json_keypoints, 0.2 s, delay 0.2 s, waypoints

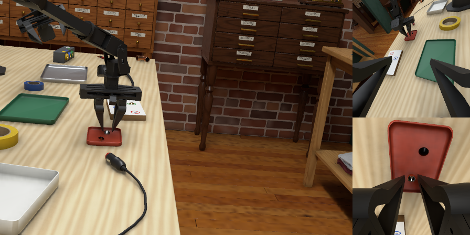R 451 -193 26, -2 6 -100, -100 -2 2, 22. L 315 139 190, 31 -81 -49, -91 -11 -39, 66. Camera 283 -1349 422, 27 92 -29, 96 -25 10
{"right": {"points": [453.2, -200.5, 145.4, 472.0, -193.0, 25.3, 430.2, -193.9, 26.0]}, "left": {"points": [277.7, 236.1, 249.3, 275.7, 133.9, 173.1, 354.2, 143.5, 206.8]}}

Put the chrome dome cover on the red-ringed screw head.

{"right": {"points": [453.6, -200.2, 141.1, 472.6, -192.7, 21.1, 430.8, -193.5, 21.7]}, "left": {"points": [277.5, 236.0, 249.3, 275.6, 133.7, 173.2, 354.1, 143.3, 207.0]}}
